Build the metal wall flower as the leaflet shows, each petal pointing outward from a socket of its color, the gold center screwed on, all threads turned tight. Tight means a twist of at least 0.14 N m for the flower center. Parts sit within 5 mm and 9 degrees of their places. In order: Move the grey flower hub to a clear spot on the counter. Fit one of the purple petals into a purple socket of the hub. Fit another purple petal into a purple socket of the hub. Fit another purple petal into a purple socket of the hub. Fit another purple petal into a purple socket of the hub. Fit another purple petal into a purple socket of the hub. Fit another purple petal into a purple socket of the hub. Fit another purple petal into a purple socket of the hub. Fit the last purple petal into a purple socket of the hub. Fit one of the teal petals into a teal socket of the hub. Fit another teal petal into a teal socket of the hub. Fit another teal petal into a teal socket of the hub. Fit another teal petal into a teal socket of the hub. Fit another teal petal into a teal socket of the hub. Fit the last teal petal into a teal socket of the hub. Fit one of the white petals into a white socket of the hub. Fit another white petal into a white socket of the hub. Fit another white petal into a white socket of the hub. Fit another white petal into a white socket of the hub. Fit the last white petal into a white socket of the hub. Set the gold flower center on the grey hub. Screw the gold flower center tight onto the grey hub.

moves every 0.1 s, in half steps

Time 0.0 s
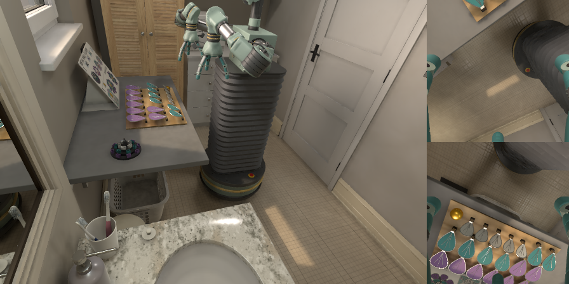C535 R474597606500600500526500404142t500418647i571541647m429541647e455555671 L505592525500600500473500596142t500582647i571459647m429459647e548560477

R503498503 L503498503
B501502502
B504509506
B509519512
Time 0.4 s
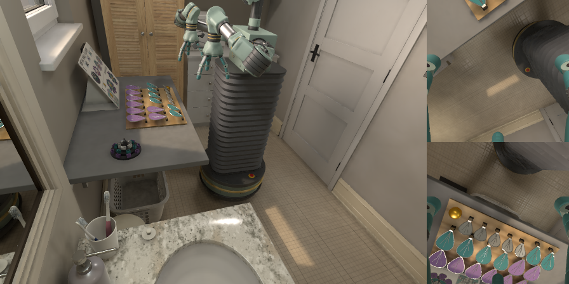C535 R474596604500600499527499404142t500418647i571541647m429541647e454555669 L506592523500600500472500596142t500582647i571459647m429459647e549560475

L500500494 B514528519
B518537526
B521545531
B524552535
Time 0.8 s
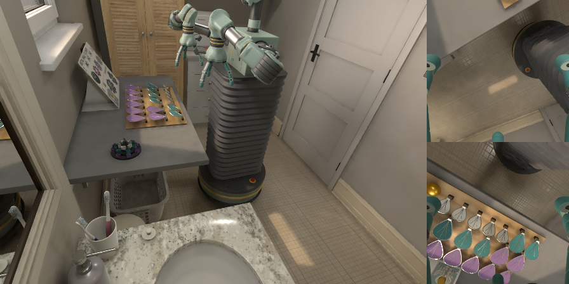C535 R472597578501600500535500406142t500418647i571541647m429541647e448555645 L510592500500600500465500594142t500582647i571459647m429459647e557560458

B526557539
R504496502 B528561542
B529564544
B529566545
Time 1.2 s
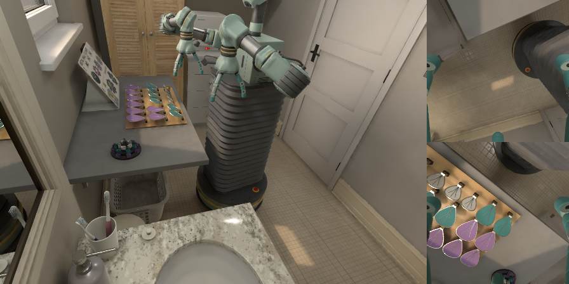C535 R474597539500600500546500411142t500418647i571541647m429541647e442555604 L522592466500600500454500589142t500582647i571459647m429459647e572560431

B529566545
B529564543
B527560541
B525555538
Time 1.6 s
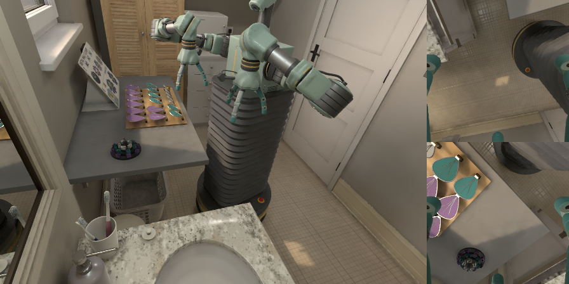C535 R481597499500600500557500417142t500418647i571541647m429541647e442555559 L538592432500600501443500582142t500582647i571459647m429459647e592560404

B523549534
B520542529
B516534523
B512525517
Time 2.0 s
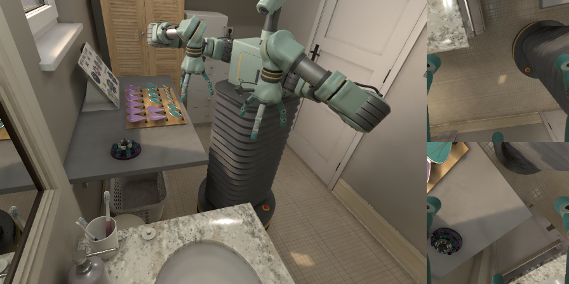C535 R488597474500600500563500422142t500418647i571541647m429541647e444555529 L549592413500600501437500578142t500582647i571459647m429459647e606560388

B507515510
hold
hold
hold
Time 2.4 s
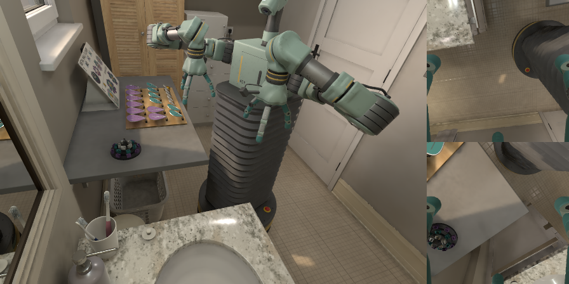C535 R489596472500600500564500423142t500418647i571541647m429541647e445555523 L551592411500600500436500577142t500582647i571459647m429459647e610560384

hold
hold
hold
hold
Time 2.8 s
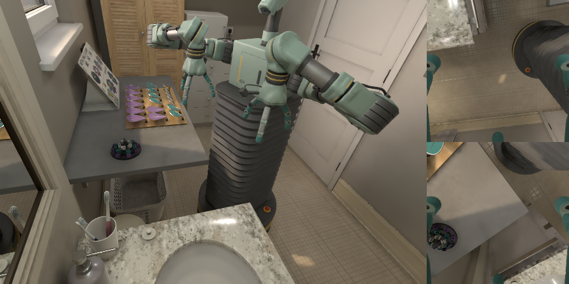C535 R489597471500600500564500423142t500418647i571541647m429541647e445555523 L551592410500600500436500577142t500582647i571459647m429459647e610560384

hold
hold
hold
hold
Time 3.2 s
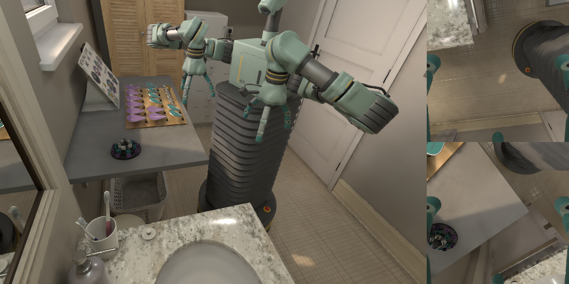C535 R489597472500600500564500423142t500418647i571541647m429541647e445555523 L551592411500600500436500577142t500582647i571459647m429459647e610560384

hold
R490500498t500505500i496498500m504498500 L502498499
R476502494t500512500i490494500m510494500 L503498495500498500500
R467506492t500511500i490494500m510494500 L504496489500496500500
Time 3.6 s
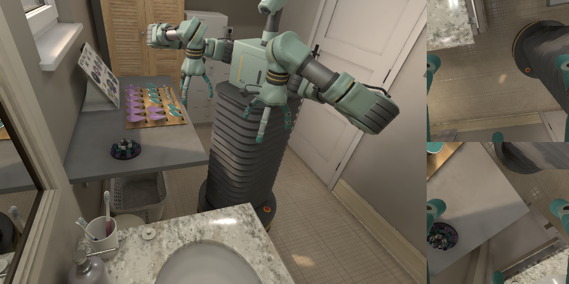C535 R487597471500600500564500423131t500427647i564537647m436537647e445555523 L551592410500600500436500577142t500582647i571459647m429459647e611560384

R462508490t500509499i491495499m509495499 L504496486500494500500
R458512488t500506500i491495500m509495500 L507496483500494500500
R456516485t500505500i490494500m510494500 L507498481500494500500
R452520484t500506500i490494500m510494500 L509498479500492500500
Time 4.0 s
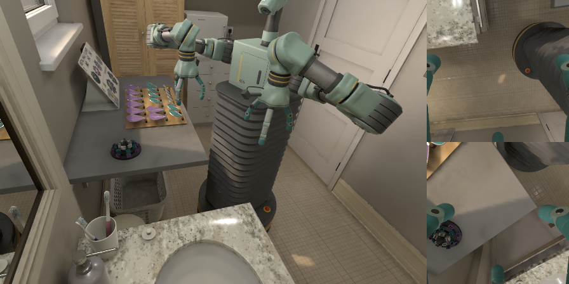C535 R481599468500600500564500423108t500435647i552530647m448530647e444556525 L552592407500600501433500575142t500582647i571459647m429459647e613560385

R450522482t500507500i490494500m510494500 L509498477500492500500
R446526483t500508500i490494500m510494500 L510498475499492498500
R445528482t500508500i490494500m510494500 L512498474499492498500
R442530482t500508500i490494500m510494500 L512498471500490500500
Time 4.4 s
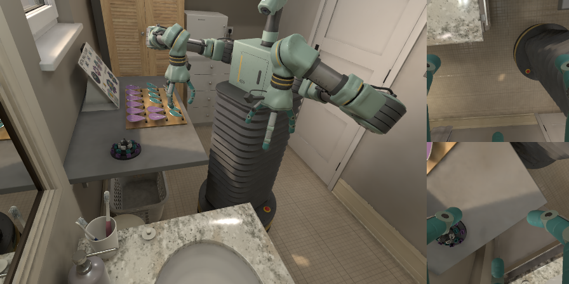C535 R472603465500600500564500423083t500445647i540523647m460523647e443558527 L554592402501600501430500572142t500582647i571459647m429459647e616560385

R440532480t500508500i490494500m510494500 L514496470498490501500
R438534480t500509500i489494500m511494500 L515496468498490501500
R438534480t500511500i489494500m511494500 L517496467498490501500
R438534480t500512500i489494500m511494500 L518498466500490500500
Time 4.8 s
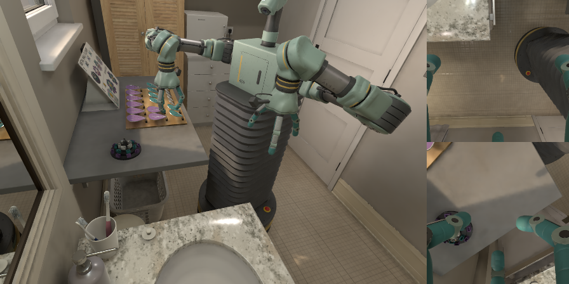C535 R463609461501600500564500423056t500457647i528516647m472516647e442560528 L556592397500600500426500568142t500582647i571459647m429459647e619560386

R438534480t500512500i495497500m505497500 L518498466500488500500
R439534479t500512500i495497500m505497500 L518498466499488498500
R438534477t500513500i496498500m504498500 L521496466499488498500
R436534478t500503499i494497498m506497498 L522496465499490498500
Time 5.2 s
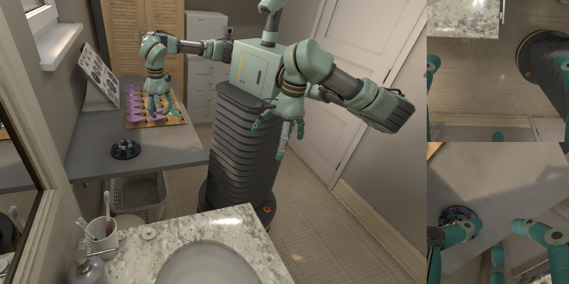C535 R453615458501600500564500423036t500472647i522513647m478513647e442563527 L559592391500600500422500563142t500582647i571459647m429459647e623560387

R436534478t500511495i483490492m517490492 L524496466500490500500
R438534480t500503499i497498499m503498499 L524498466500490500500
R438534480t500511497i491495496m509495496 L524498466498488501500
R440532480t500497503i509505504m491505504 L524498466498488501500
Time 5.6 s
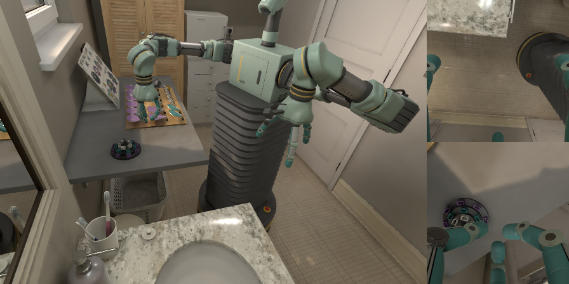C535 R443620454501600500564500423016t500480644i512507643m488507643e443566525 L562592385500600501419500558142t500582647i571459647m429459647e627561388

R440530480t500498502 L525496468500490500500
R442530482 L526496469500490500500
R445530482 L525496471499490498500
R447528482 L526498472499490498500
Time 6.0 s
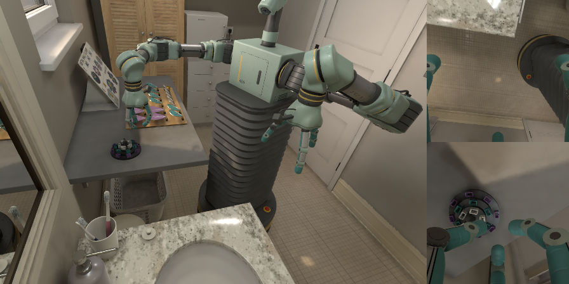C535 R434625450501600500564500423032t500476646i521512647m479512647e444568521 L566592380500600501416500554142t500582647i571459647m429459647e630561389

R450526482 L525498473499490498500
R453524485 L526496475500490500500
R460524487 L524496476498492501500
R464522489 L523496478500492500500
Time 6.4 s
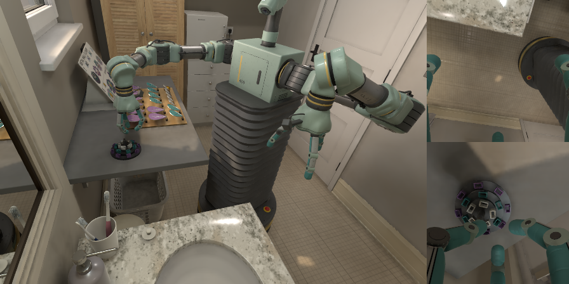C535 R427630448501600500564500423032t500476646i521512647m479512647e446570516 L570592375500600501413500549142t500582647i571459647m429459647e633561390

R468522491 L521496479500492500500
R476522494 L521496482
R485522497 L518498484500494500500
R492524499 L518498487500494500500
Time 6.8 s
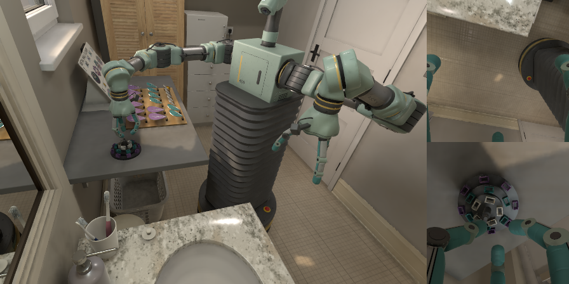C535 R423633446500600500564500423032t500476646i521512647m479512647e448572512 L573592372500600501411500546142t500582647i571459647m429459647e634562391

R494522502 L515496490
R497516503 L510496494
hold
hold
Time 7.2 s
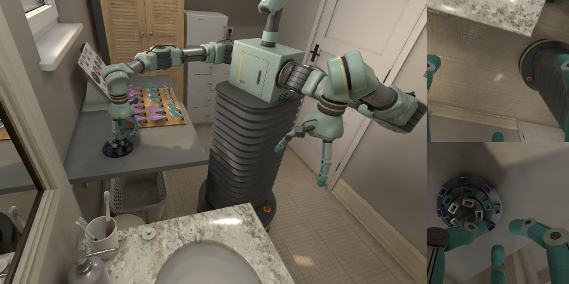C535 R422636446500600500564500423032t500476646i521512647m479512647e449574512 L575592370500600501411500545142t500582647i571459647m429459647e635562391

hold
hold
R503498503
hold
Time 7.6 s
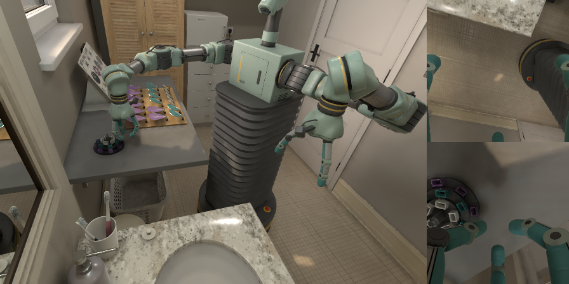C535 R422636446500600500564500423032t500476646i521512647m479512647e449574512 L575592370500600501411500545142t500582647i571459647m429459647e635562392

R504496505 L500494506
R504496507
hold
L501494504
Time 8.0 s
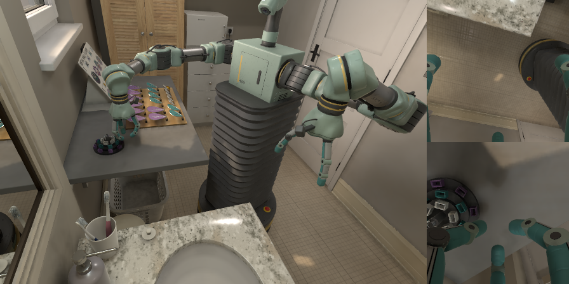C535 R422636446500600500564500423032t500476646i521512647m479512647e448574512 L575592371500600501411500545142t500582647i571459647m429459647e635562391

hold
hold
hold
R496482511
R490466519
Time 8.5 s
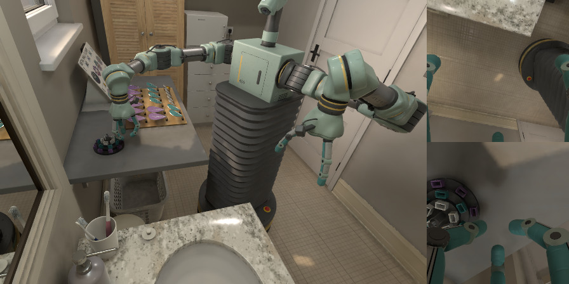C535 R422636446500600500564500423032t500476646i521512647m479512647e448574512 L575592371500600501411500545142t500582647i571459647m429459647e635562392

R476448537
R463442555
R446450581
R429460601
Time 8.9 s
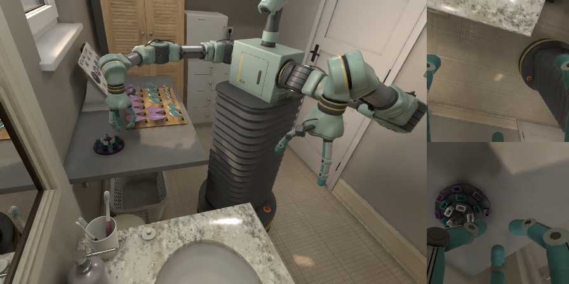C535 R417628453500600500564500423032t500476646i521512647m479512647e445569518 L575592371500600501411500545142t500582647i571459647m429459647e635562392

R419472615
R416476617
R425482609
R436484595
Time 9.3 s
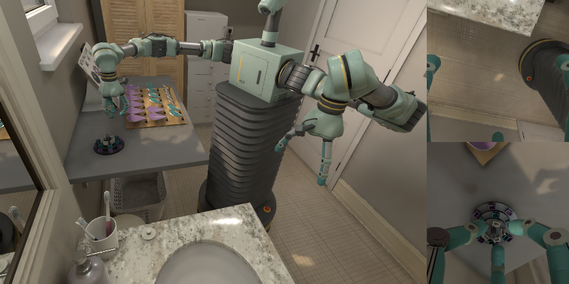C535 R405624470500600500564500423032t500476646i521512647m479512647e440566532 L574592371500600501411500545142t500582647i571459647m429459647e635562392

R457490566
hold
hold
hold
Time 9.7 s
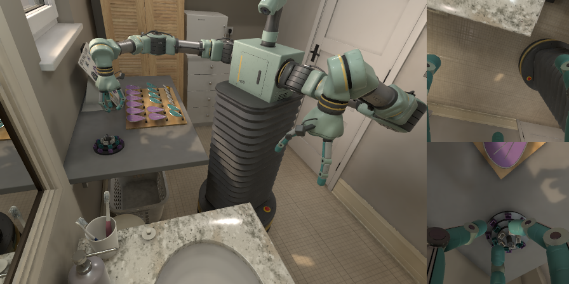C535 R399624478500600500564500423032t500476646i521512647m479512647e439566537 L575592371500600501411500545142t500582647i571459647m429459647e635562392

hold
hold
B500500501
B501503511
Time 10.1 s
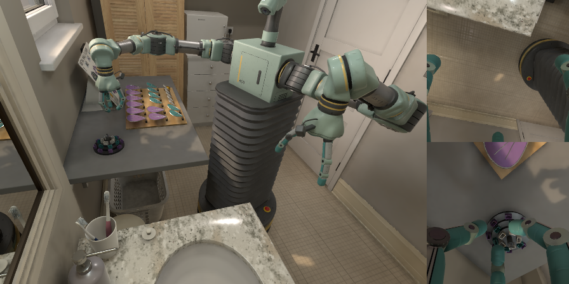C535 R399624478500600500564500423032t500476646i521512647m479512647e439566537 L575592371500600501410500545142t500582647i571459647m429459647e636562392

B503509528
R504496499 B505514545
B506516553
B506515549
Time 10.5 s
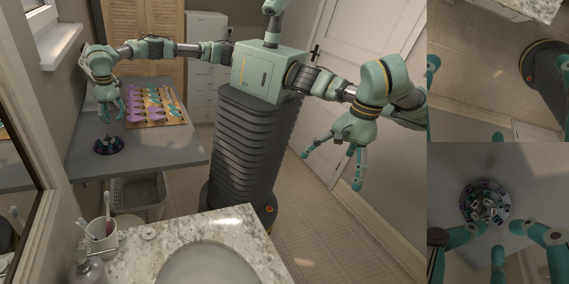C535 R408624451500600500573500432032t500476646i521512647m479512647e440566517 L596592367500600501406500533142t500582647i571459647m429459647e651562395

B505511535
L498494510497500500500 B502505516
hold
hold
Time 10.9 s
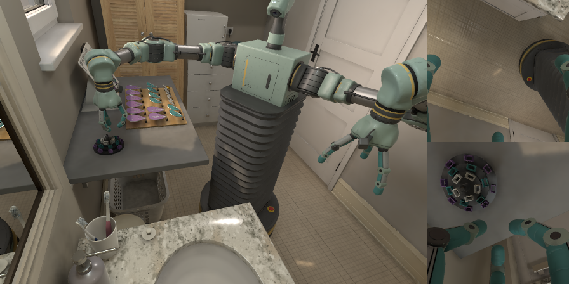C535 R412623442500600500576500435032t500476646i521512647m479512647e441566507 L604592366500600500404500529142t500582647i571459647m429459647e660562397

hold
hold
L506502495
hold
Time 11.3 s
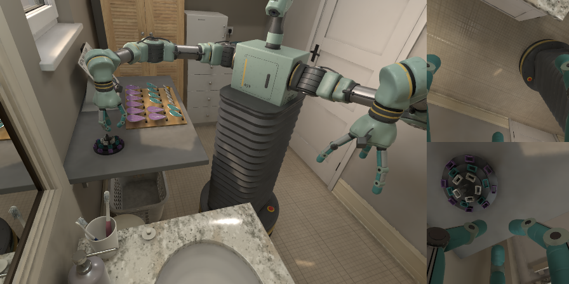C535 R412623442500600500576500435032t500476646i521512647m479512647e442566506 L604592366500600500404500529142t500582647i571459647m429459647e660562397

hold
hold
hold
hold
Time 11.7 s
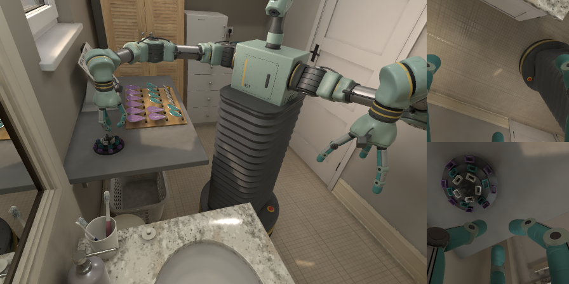C535 R412623442500600500576500435032t500476646i521512647m479512647e442566507 L603592366500600500404500529142t500582647i571459647m429459647e660562397

hold
R500498506
R484502519
R465508536
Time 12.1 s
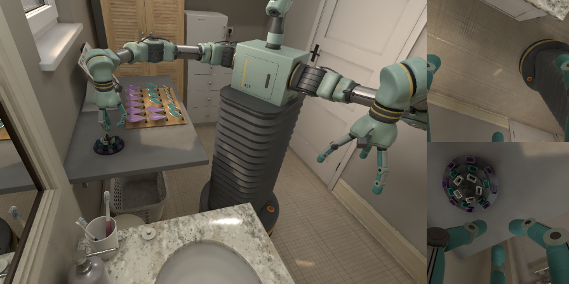C535 R411624443500600500576500435032t500476646i521512647m479512647e441566507 L604592366500600500404500529142t500582647i571459647m429459647e660562397

R447520551
R437532562
R440542559
R448550553
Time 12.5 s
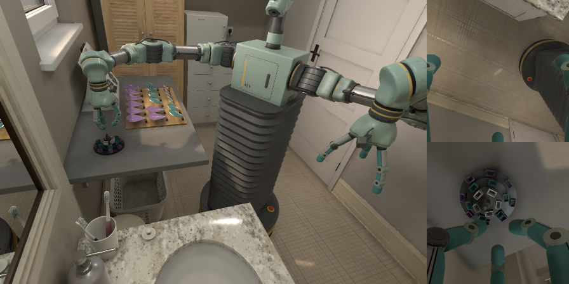C535 R402629451500600500576500435032t500476646i521512647m479512647e440568511 L603592366500600500404500529142t500582647i571459647m429459647e660562397

R465552536
R480548523
R494534511
hold
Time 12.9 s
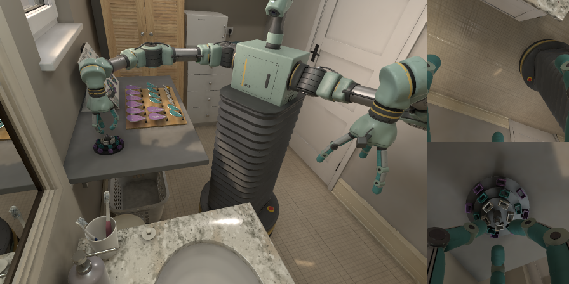C535 R398636455500600500576500435032t500476646i521512647m479512647e439573513 L603592366500600500404500529142t500582647i571459647m429459647e660562397

hold
hold
hold
R501514504
R501530504t500504500i496498500m504498500
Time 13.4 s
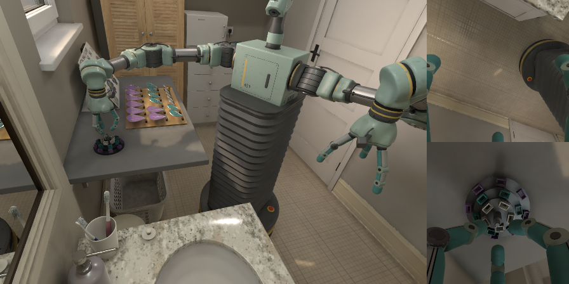C535 R399637455500600500576500435032t500476646i521512647m479512647e439573513 L604592366500600500404500529142t500582647i571459647m429459647e660562397

R501540504
R500540503t500505500i496497500m504497500
R500534503t500502500i497498499m503498499
R501528504t500509496i488493494m512493494
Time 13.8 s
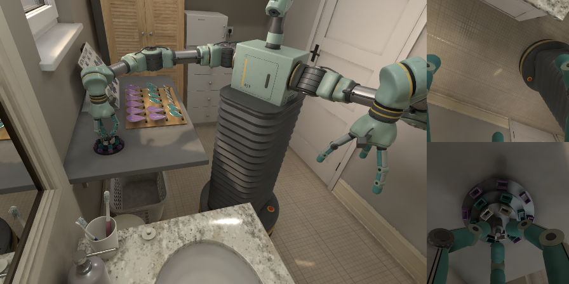C535 R398643455500600500576500435022t500481646i517509647m483509647e439577512 L604592366500600500404500529142t500582647i571459647m429459647e660562397

R503522503498500501500t500503499i495498498m505498498
R503516503t500508497i490495495m510495495
Rt500498501i502501502m498501502
Rt500501500i499500500m501499500
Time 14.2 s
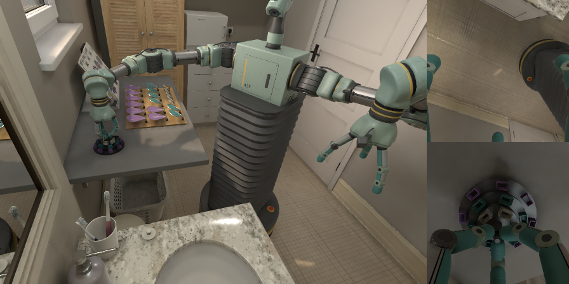C535 R399646455499600500576500435008t500486644i510505643m490506643e439579512 L604592366500600500404500529142t500582647i571459647m429459647e660562397

hold
hold
Rt500502499i497498499m503499499
Rt500503498i495497498m504498498
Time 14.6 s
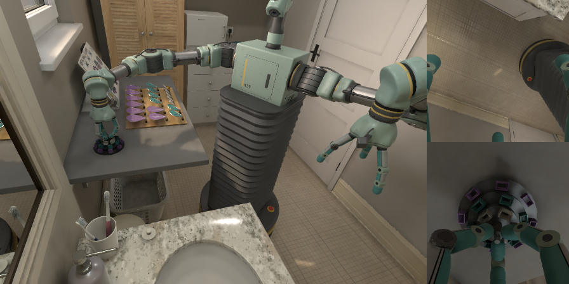C535 R399646455500600500576500435010t500485645i511507644m490506644e439579512 L604592366500600500404500529142t500582647i571459647m429459647e660562397

Rt500505498i493496497m506497497
Ri492495496m506496497
Rt500506498m507495497
Rt500507497i491494495m508495496
Ri490493495m509495495
Rt500508496i489493494m510494494
Rt500509496i488492493m511494494
R500498506t500510495i487492492m512493493
R500494506t500511495i486491491m513493492
R504486505t500511494i486490490m514492491
R511478506t500512494i485489490
R529474506t500513493i484489489m515491490
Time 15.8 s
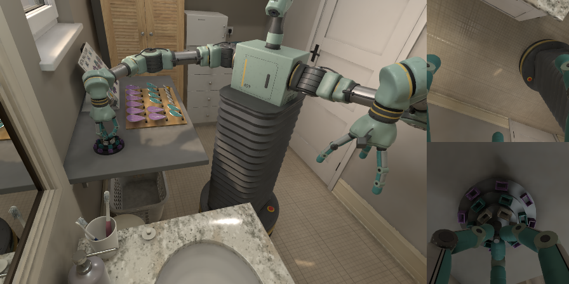C535 R399645455499600500576500435003t500488644i507504642m493505643e439578513 L603592366500600500404500529142t500582647i571459647m429459647e660562397

R552474508t500514492m516491489
R577484510t500513493i488493492m516491489
R594484508t500514492i488493492m517491488
R613490508t500516491i488494491m514490490
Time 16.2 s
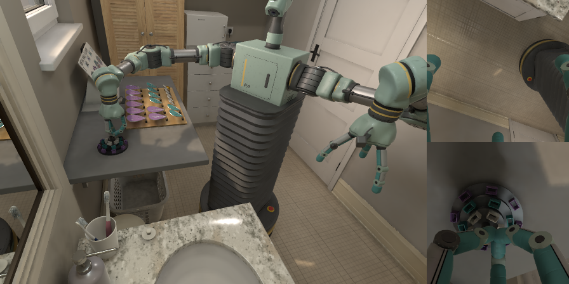C535 R410643456499600499576500435000t500490643i504500640m496503641e437577521 L603592367500600500404500529142t500582647i571459647m429459647e660562397

R621498509i486494491m515491490
R628502511t500515492i485494490m516490488
R632500512t500498503i504505506m497502504
R637500514m497501504
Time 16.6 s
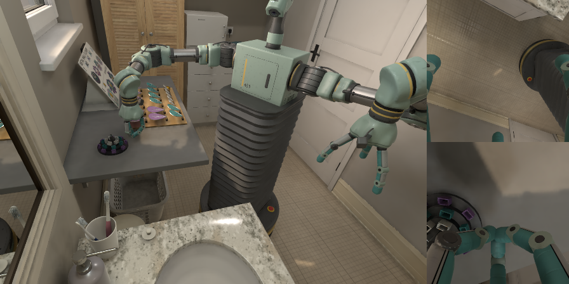C535 R430643457499600500576501435001t500489645i506501643m493504645e436578527 L604592366500600500404500529142t500582647i571459647m429459647e660562397

R637498514t500500502i503504505m499501503
R634498514t500503501i499500502m502499501
R618498511t500504501i497498501m503498501
R582498509t500505500i496498500m504498500
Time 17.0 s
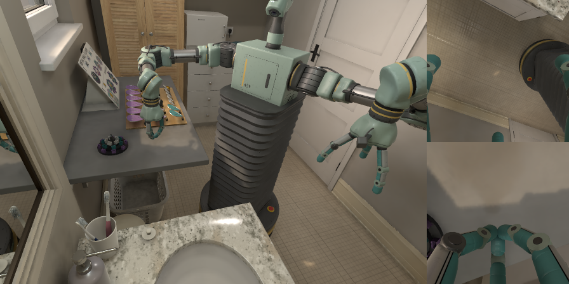C535 R450643458499600500576500435001t500491647i507504648m493504647e435579527 L604592366500600500404500529142t500582647i571459647m429459647e660562397

Rt500504498i494497497m505497497
Rt500510495i488493493m512493493
Rt500505497i493496496m506496496
Rt500505498m506497497
Ri494497497
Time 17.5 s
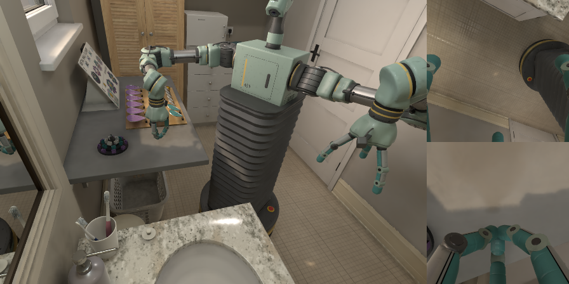C535 R453643458500600500576500435000t500492647i506503647m494504647e436580527 L604592366500600500404500529142t500582647i571459647m429459647e660562397

Rt500501499i498499498m502499498
Rt500493499i505503499m495503499
Rt500488499i510506499m490506499
Rt500489500i510506500m490506500
hold
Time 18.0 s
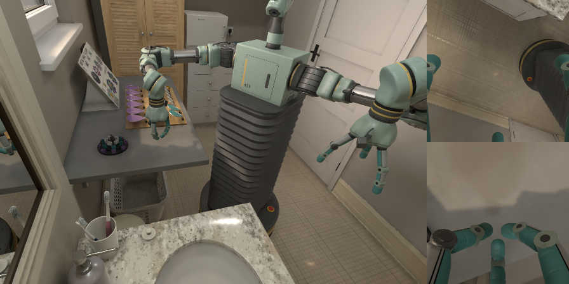C535 R453643458500600500576500435017t500482646i514508646m486508646e436580527 L604592366500600500404500529142t500582647i571459647m429459647e660562397

hold
hold
R500494503
R500480503
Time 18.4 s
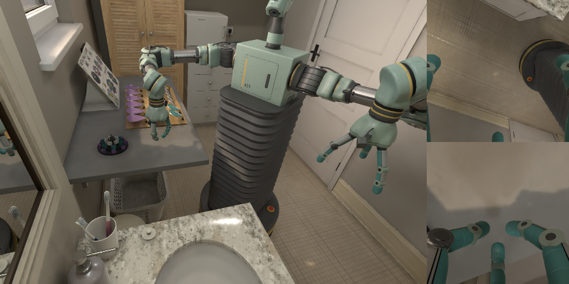C535 R453643458500600500576500435024t500480647i517510647m483510647e436580527 L604592366500600500404500529142t500582647i571459647m429459647e660562397

R497460503
R489436502
R472420501
R436420497
